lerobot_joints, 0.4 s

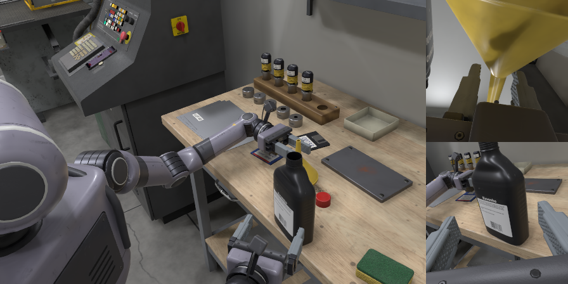R joints 87 4 -100 91 -36 -10 -56, 415 233 144, 18 98 -9, 98 -18 -1, 94. L joints 7 50 36 59 -58 85 -80, 443 576 90, 79 -62 0, 62 79 -1, 40. Torso joints 358. Camera 492 -291 712, -27 79 -55, 96 26 -10
{"right_j1.pos": 86.6, "right_j2.pos": 4.1, "right_j3.pos": -100.4, "right_j4.pos": 91.4, "right_j5.pos": -35.9, "right_j6.pos": -10.0, "right_j7.pos": -56.1, "right_grip.pos": 100, "left_j1.pos": 7.5, "left_j2.pos": 50.4, "left_j3.pos": 36.3, "left_j4.pos": 59.5, "left_j5.pos": -57.9, "left_j6.pos": 84.6, "left_j7.pos": -80.3, "left_grip.pos": 42, "t1.pos": 358.2}

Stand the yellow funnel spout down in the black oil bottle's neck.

{"right_j1.pos": 86.6, "right_j2.pos": 4.1, "right_j3.pos": -100.4, "right_j4.pos": 91.4, "right_j5.pos": -35.9, "right_j6.pos": -9.9, "right_j7.pos": -56.1, "right_grip.pos": 100, "left_j1.pos": 7.9, "left_j2.pos": 50.2, "left_j3.pos": 35.8, "left_j4.pos": 59.8, "left_j5.pos": -58.1, "left_j6.pos": 84.1, "left_j7.pos": -80.2, "left_grip.pos": 42, "t1.pos": 358.2}
